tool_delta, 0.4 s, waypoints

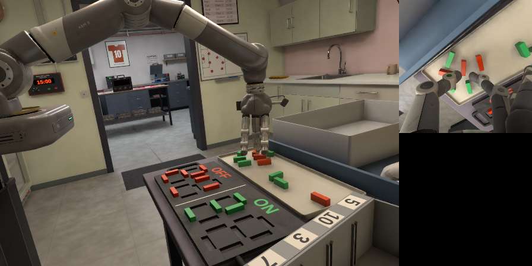R 171 274 846, -2 100 -4, -30 -4 -95, 15, tips 0 -21 176, 30 124 157, 0 18 177, -30 123 158. Camera 337, -3 24 97, 99 11 0

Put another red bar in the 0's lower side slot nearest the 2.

R503495510501501499501t500500500i500501500m500501500r500502499
